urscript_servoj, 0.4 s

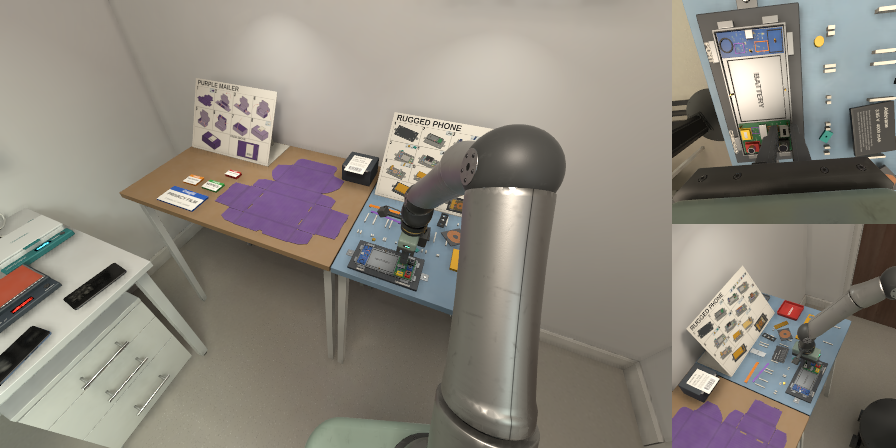R joints 6 37 6 104 -5 39 -67, 556 -11 30, 0 0 -100, 94 -34 0, 17. Torso joints 526. Base. Camera 14 156 691, 71 5 -70, 7 -100 0
servoj([0.0975, 0.6474, 0.0992, 1.8107, -0.0923, 0.6881, -1.1736])
rq_move(216)
set_torso([0.526])
set_base([0.000, 0.000, 0.0000])

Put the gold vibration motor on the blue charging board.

servoj([0.0668, 0.6264, 0.0807, 1.7703, -0.0681, 0.7480, -1.0865])
rq_move(209)
